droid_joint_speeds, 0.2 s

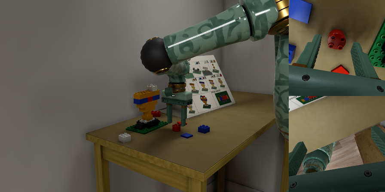R joints 120 46 -92 69 -134 140 151, 543 -361 1188, 0 0 -100, 0 -100 0, 110. L joints 71 44 -85 101 97 -96 12, 459 211 837, 1 0 -100, 97 25 1, 51. Torso joints 331. Base. Camera -269 876 1134, 80 -57 -19, -58 -81 -2

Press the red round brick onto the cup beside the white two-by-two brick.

[0.00, 0.00, 0.00, 0.01, 0.00, 0.00, 0.00, 0.00, -0.11, -0.04, -0.01, -0.10, -0.14, 0.12, -0.09, 0.53, 0.000, 0.000, 0.000, 0.00]
